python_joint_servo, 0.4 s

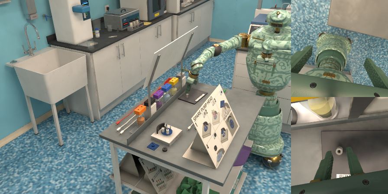R joints 100 28 -100 29 -127 100 -125, 668 -443 68, 3 -25 -97, -99 -11 -1, 29. L joints 124 12 -96 115 -98 96 -109, 348 -6 170, 0 0 -100, 0 -100 0, 110. Torso joints 271. Base. Camera 2305 285 1030, -72 -49 -49, -54 84 -4
right.servo_j([1.743, 0.490, -1.745, 0.503, -2.216, 1.746, -2.179])
right.gripper.move(0.029)
left.servo_j([2.157, 0.215, -1.675, 2.016, -1.719, 1.670, -1.897])
left.gripper.move(0.110)
torso.move(0.271)
base.move(0.000, 0.000, 0.000)

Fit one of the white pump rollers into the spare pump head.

right.servo_j([1.672, 0.461, -1.722, 0.440, -2.200, 1.660, -2.157])
